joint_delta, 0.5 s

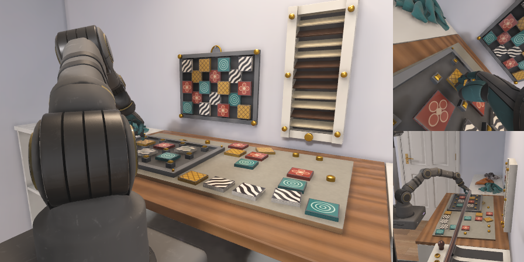R joints -56 52 -16 59 -13 49 55, 509 401 47, -9 0 -100, 100 0 -9, 0, tips 28 66 79, 24 92 102, 5 34 54. Torso joints 477. Base. Camera -115 -268 270, 82 53 -21, 54 -84 -1

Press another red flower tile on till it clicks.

R366394449729473426603500t500500500i501500500m500500501 B500500500
